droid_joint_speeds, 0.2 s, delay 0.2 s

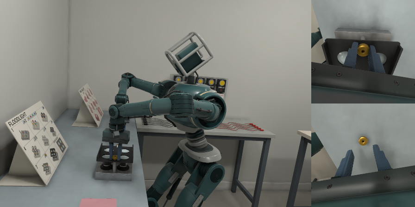R joints 107 56 -117 129 -91 74 -2, 348 -210 86, 0 1 -100, 95 -30 0, 42. L joints 107 36 -115 100 -78 73 120, 467 155 109, -1 -1 -100, 88 -48 0, 23. Torso joints 354. Base. Camera 752 1159 574, -41 -89 -20, -91 40 9

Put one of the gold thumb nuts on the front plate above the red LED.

[0.00, 0.00, 0.00, 0.00, 0.00, 0.00, 0.00, 0.61, -0.10, 0.05, 0.13, 0.00, -0.06, 0.06, -2.06, 0.86, 0.000, 0.000, 0.000, 0.00]
